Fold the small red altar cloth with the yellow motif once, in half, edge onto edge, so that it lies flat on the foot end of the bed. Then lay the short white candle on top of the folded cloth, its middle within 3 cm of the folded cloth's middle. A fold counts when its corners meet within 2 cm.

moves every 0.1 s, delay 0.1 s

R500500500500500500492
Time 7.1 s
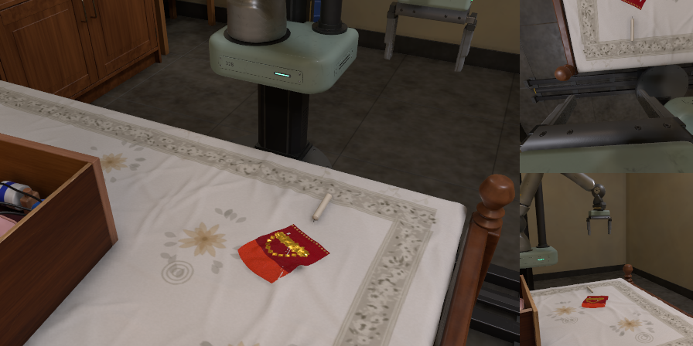C537 R570594458500600500411500545111e529491525

R494504496500498500500
R486509489500494500484
R477515482500491500500
R470520478500488500487
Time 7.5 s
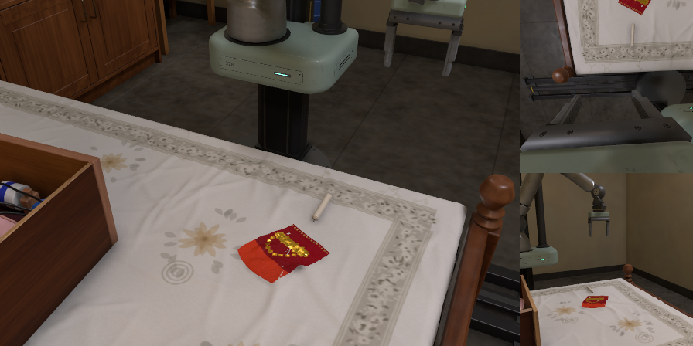C537 R566597454500600500408500539090e529491523

R466523474500487500500
R465523473500486500486
R465523473500486500500
R464523473500486500486
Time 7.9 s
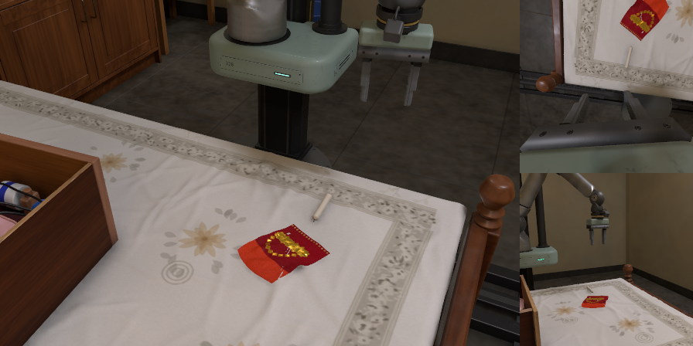C537 R551607443500600500402500519063e527495514

R464524473500486500500
R465524473499486500487
R464524473499486500500
R464523473500486500493
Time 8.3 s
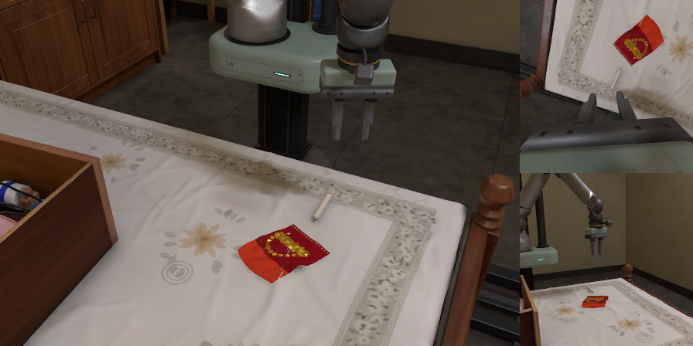C537 R535617431500600500400500498036e522500501

R464523474500486500500
R465523473499486500500
R464524473499486500500
R465524473500486500500
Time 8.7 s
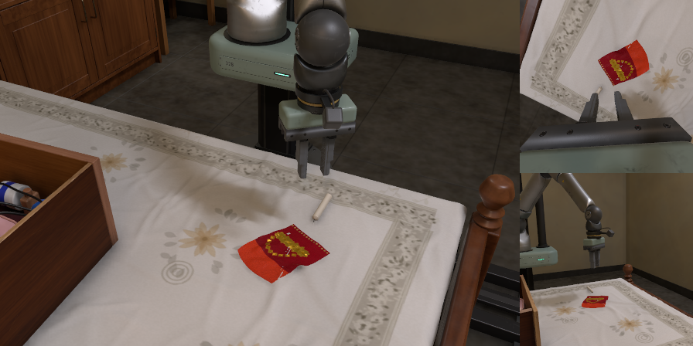C537 R519628419500600500403500476029e515508489

R465524473500486500500e482525475
R465525474500486500500
R468528476499486500500
R471532478499486500500
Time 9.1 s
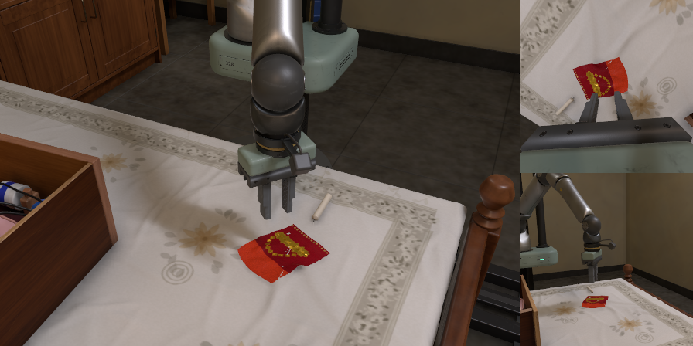C537 R504639407500600501410501456029e506520477

R479532484500489500500
R488530491500493501500
R496520497
R499508499499499500500
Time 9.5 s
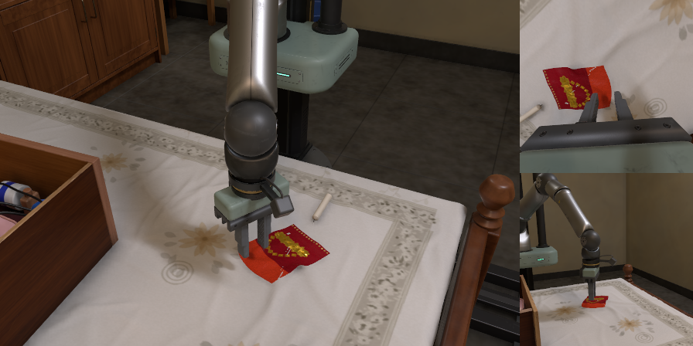C537 R496653401500600501418500443029e499533469

hold
R500500500
hold
R500504500
R501510499
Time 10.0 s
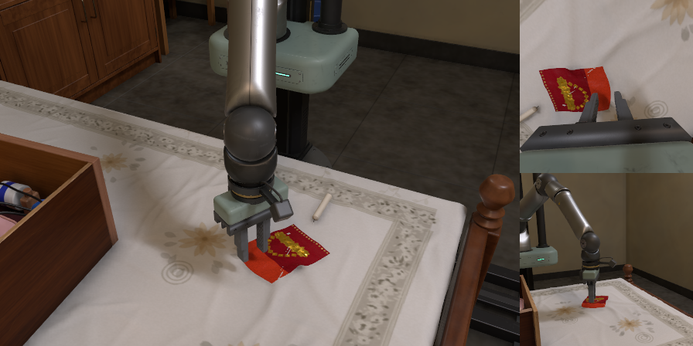C537 R496653401500600500418500443029e498534468

R501514498500499500500
R501514498
R501512499500499500500
R501509500
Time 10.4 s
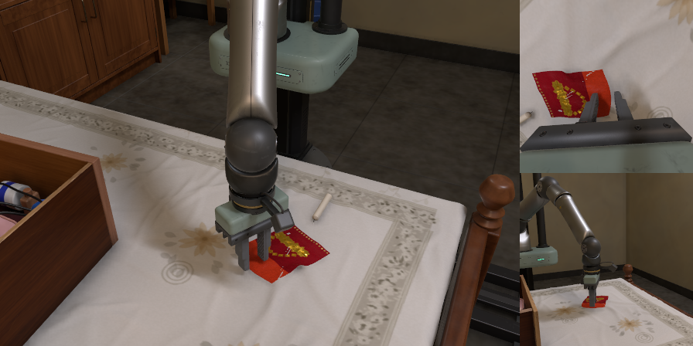C537 R496659401500600500419500442029e498538466

R500505500
hold
hold
R500502500500500500494
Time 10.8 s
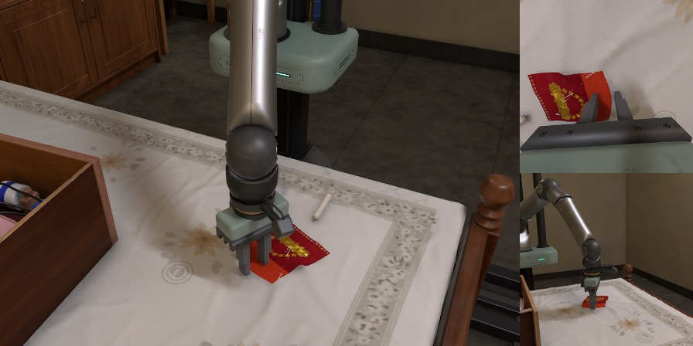C537 R496661400500600500419500441029e498539466

R501502501
R502502502500500500490
R503503502
R503502502500500501493
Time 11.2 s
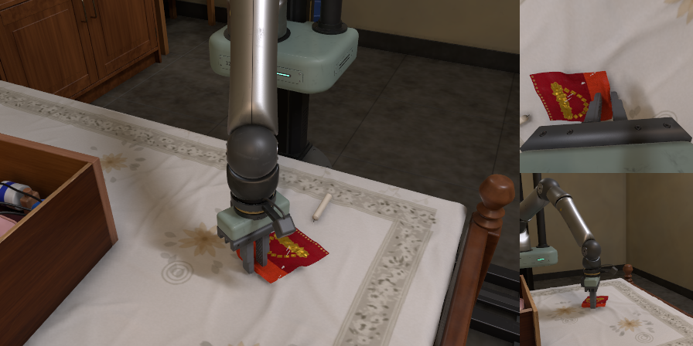C537 R497661401500600500419500441017e498539466

R504503503
R503502502500500500497
R504502503
R503503503
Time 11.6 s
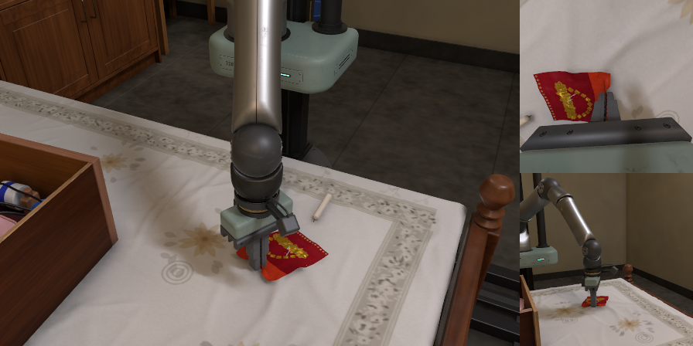C537 R498661401500600500419500441003e499539466

R504503503
R503503503
R503503503
hold
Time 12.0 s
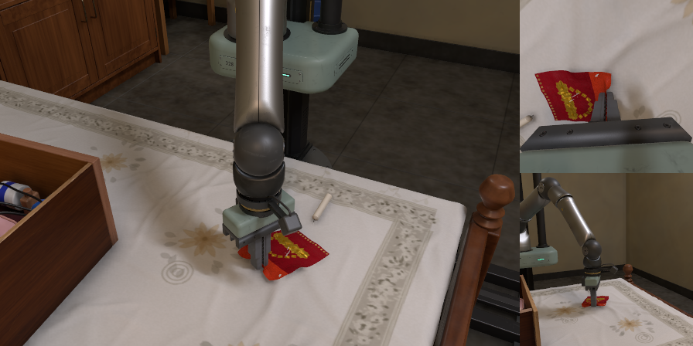C537 R499661402500600500419499441003e500538466

hold
R501502502
R502495502
R504488503
R507482505498500503495
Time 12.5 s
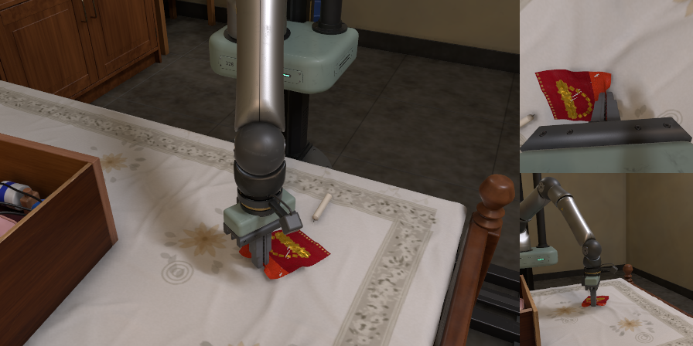C537 R499660403500600500419500441003e500537467

R510482507495501506500
R514484510493500509500
R517488513492500512500
R521492514491500514500
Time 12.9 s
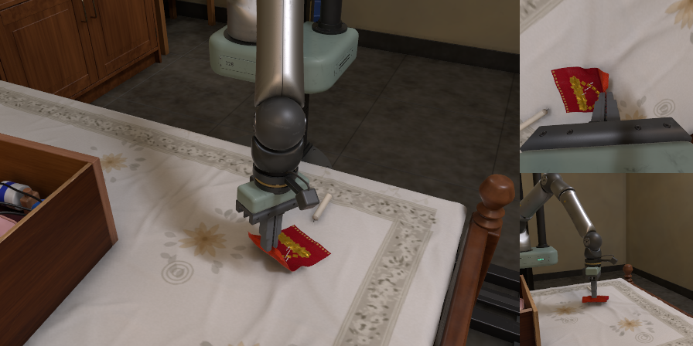C537 R503653406492599493420489442002e509528472

R521496515490500515500
R520501515489500515500
R520504514489500515500
R517508512490500515500
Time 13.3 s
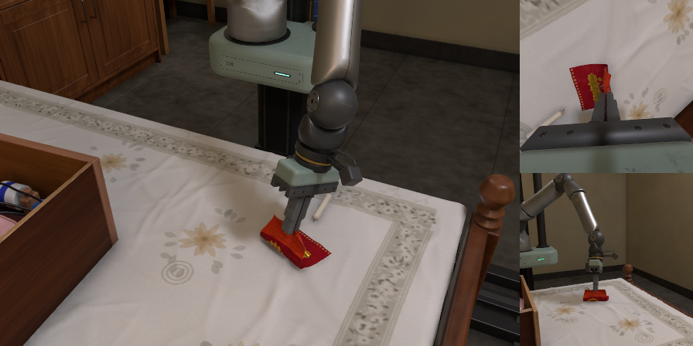C537 R513651412471593479424464445002e536526482

R514510510491500514500
R510512507492500512500
R507512504493500510500
R504510502495500506500
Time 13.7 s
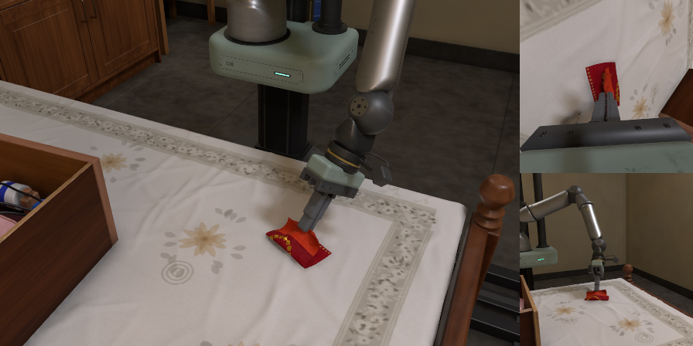C537 R519655417453582466434442452002e562539494

R502508501497500503500
hold
hold
hold
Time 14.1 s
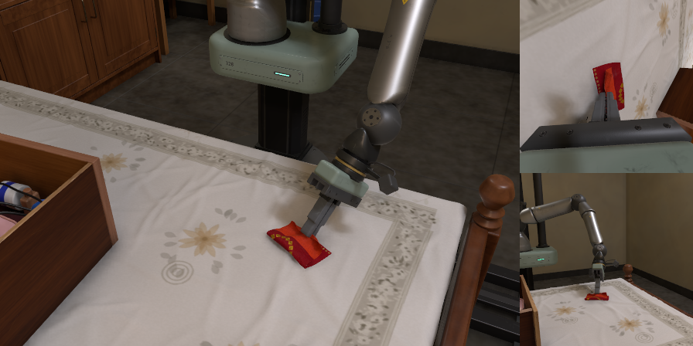C537 R520658417448577462438436455002e569547498

hold
R500500500500500500510
hold
hold
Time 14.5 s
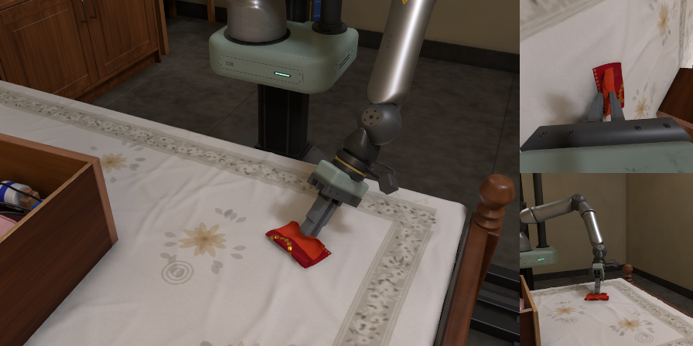C537 R520658417448577462438436455012e569547498

hold
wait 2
R501498501500500500510
R502495502500501499500
R504494503501506496500
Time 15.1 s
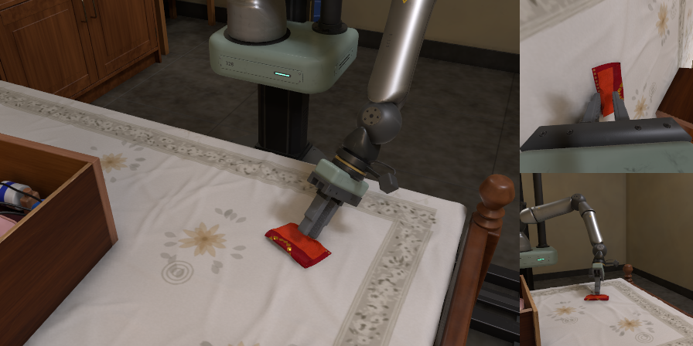C537 R520657418448577462438436455022e569547499

R504494503501512492500
R505492504501515490500
R505490506501515489500
R507489509501515489500
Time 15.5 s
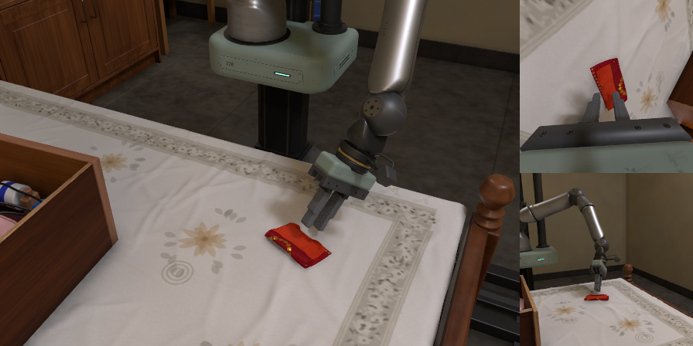C537 R522654419452583472423445467022e564540496

R508489512501515489504
R507491514501514490500
R506494516501515490505
R506497518501515489500
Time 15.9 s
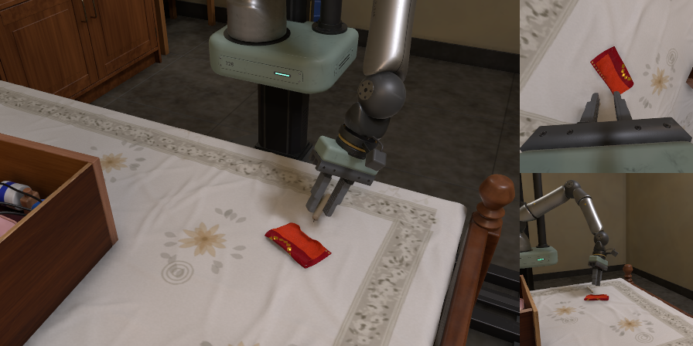C537 R525650425461591483410459486031e556530495

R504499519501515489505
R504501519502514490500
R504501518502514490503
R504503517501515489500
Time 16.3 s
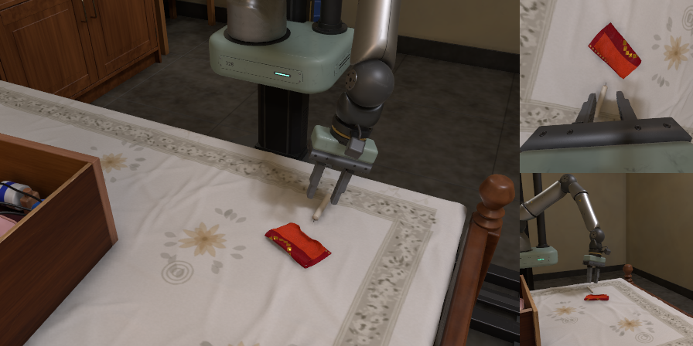C537 R528649433473596492404474506039e549523494

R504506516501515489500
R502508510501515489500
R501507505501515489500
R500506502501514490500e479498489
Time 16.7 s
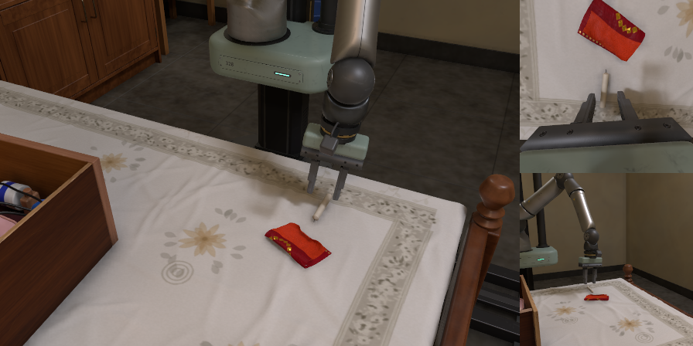C537 R529652439489599498405490529039e541519491

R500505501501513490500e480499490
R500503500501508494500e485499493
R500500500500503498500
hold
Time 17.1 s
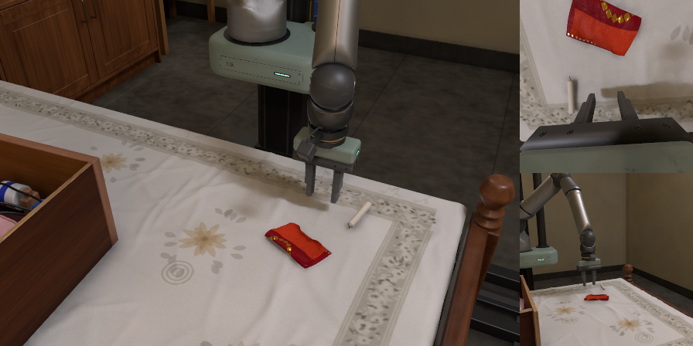C537 R529654439500600500410500543039e532518487

R500500500
R501500499
R509500496500503500500
R518499493500506500500
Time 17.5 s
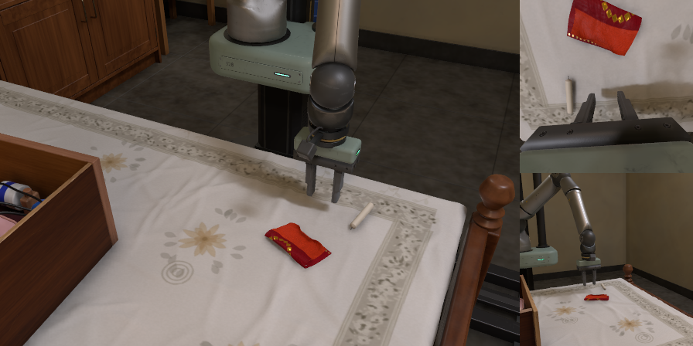C537 R529654439500600500410500544039e532518487

R526499490500508500500
R531500487500510500500
R532505487500509500500
R527510489500507500500
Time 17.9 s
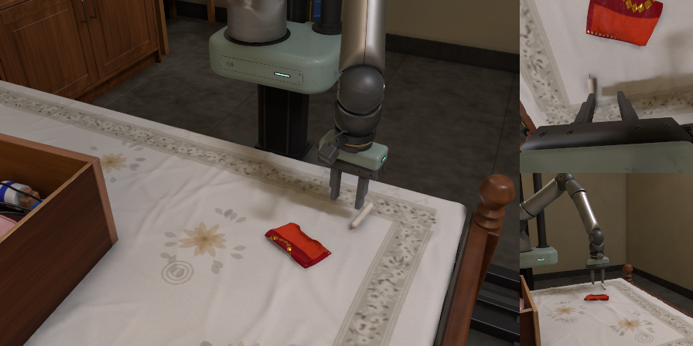C537 R542654434500600500417500556039e540521488

R515515494500504500500
R505516498500501500489
R501512499
R500506500
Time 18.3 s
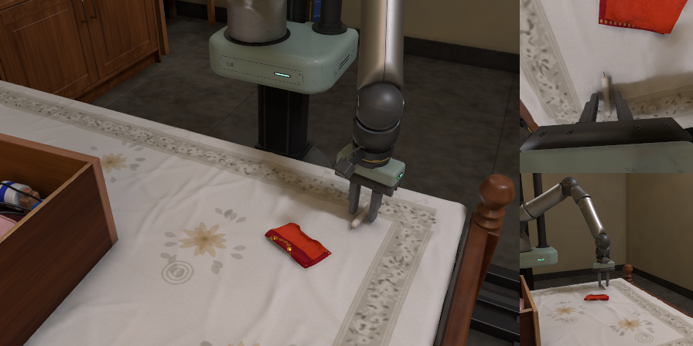C537 R547660432500600500420500560028e545528486

hold
hold
R500500500500500500482
hold
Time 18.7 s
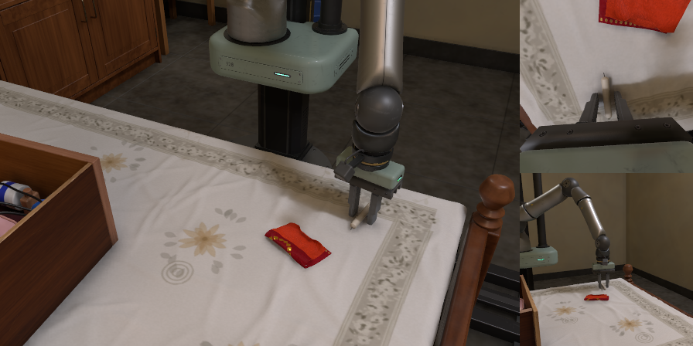C537 R547661432500600500420500560015e545529486

R500500500500500500496
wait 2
R499490499500494500500
R498481498500487500500
R494479497500484500500
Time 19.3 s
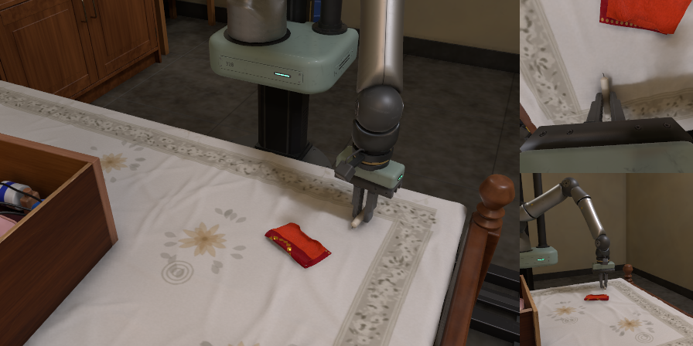C537 R547659431500600500418500557013e545528486

R490482495500482500500
R486485492500481500500e487491498
R482490490500482500500
R481495489500482500500
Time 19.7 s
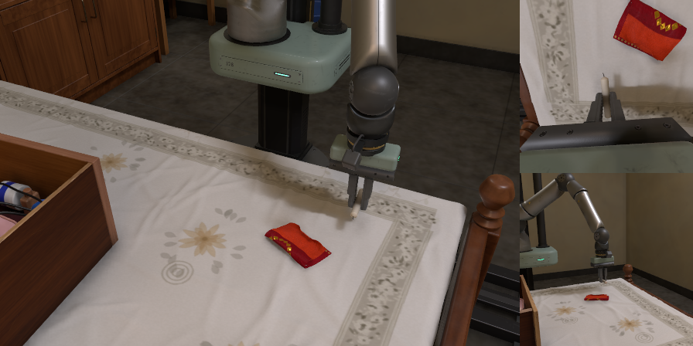C537 R543651429500600500405500533012e539522487

R480498489500481500500
R480499489500481500500
R480499488500482500500
R480500488500482500500
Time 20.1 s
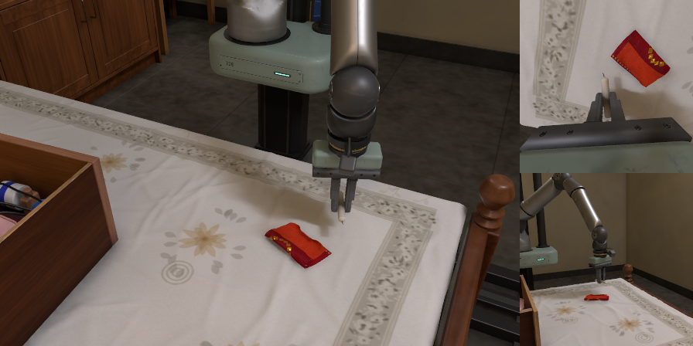C537 R534649424500600500400500504012e531522483

R480500489500482500500
R480501489500481500500
R481502489500481500500
R481506489500482500500
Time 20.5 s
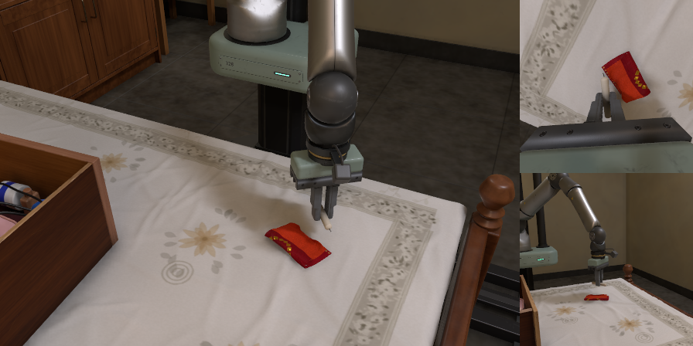C537 R525649419500600500403500476012e522523479

R483509490500482500500
R486515492500482500500
R490518494499483500500
R495520497500490500500
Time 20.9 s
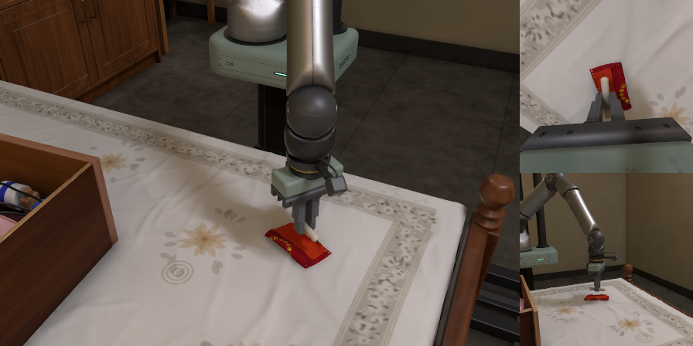C537 R518653415500600500414500449012e514527474

R498516499500497500500
R500510500
hold
hold
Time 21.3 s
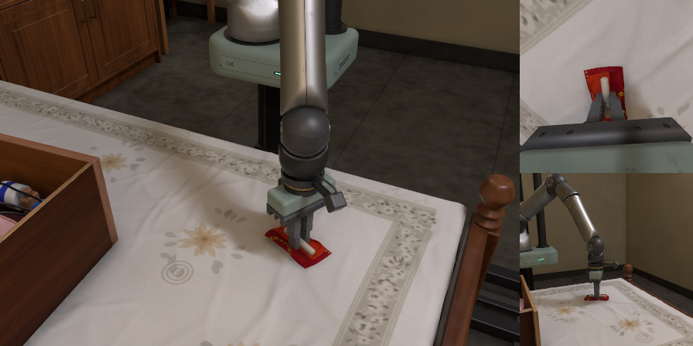C537 R516660414500600500419500442012e513531471

hold
hold
R500500500500500500510
R500500500500500500508
hold
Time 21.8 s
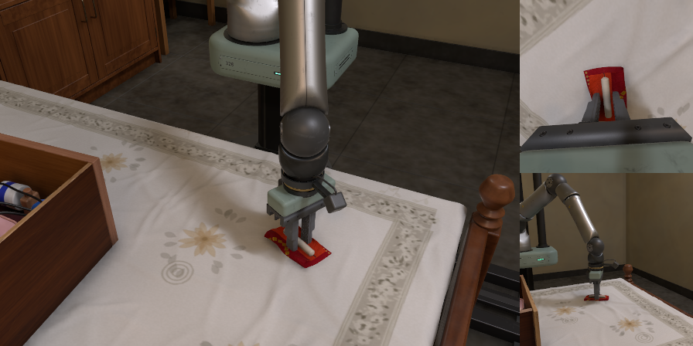C537 R516660414500600500419500442022e513531471

hold
hold
hold
R500497500500500500504
R500491500
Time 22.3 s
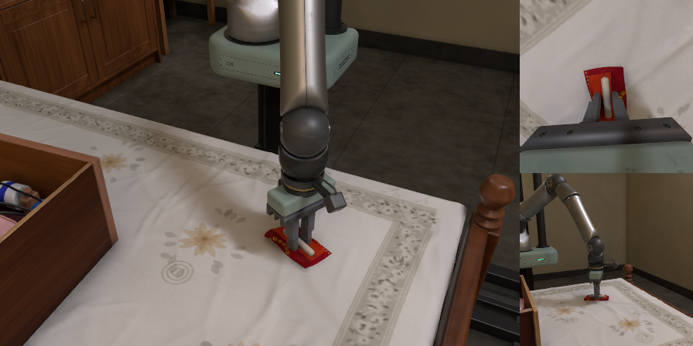C537 R516660414500600500419500442021e513531471

R500483500500500500508
R500473500
R500465500500500500510
R500459500e503475517
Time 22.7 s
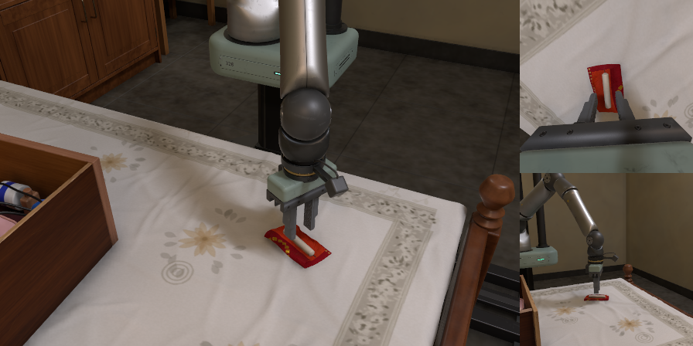C537 R516651414500600500419500442042e512526474

R500459500500500500508e503477517
R500464500
R499476500
R500489500
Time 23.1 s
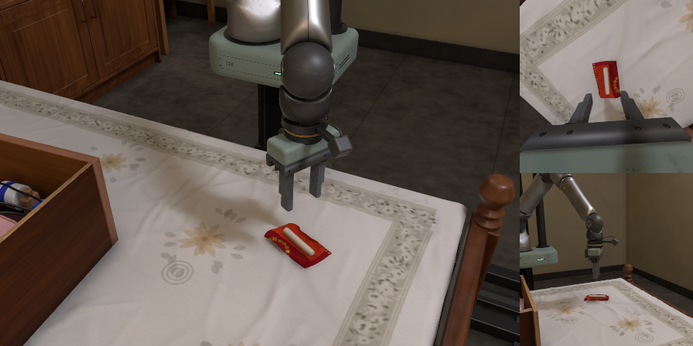C537 R516634414500600499419500442050e512516481

hold
hold
hold
hold
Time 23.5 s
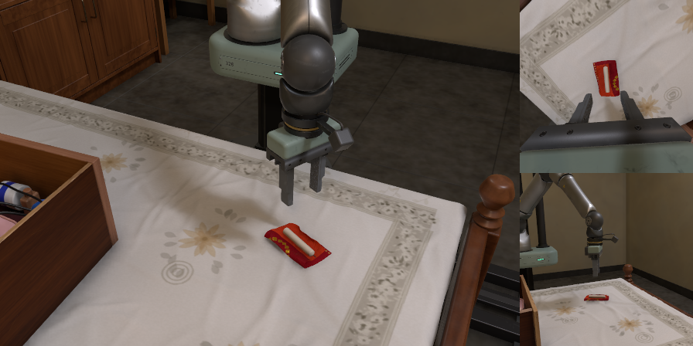C537 R516633414500600500419500442050e512515482

hold
hold
hold
hold
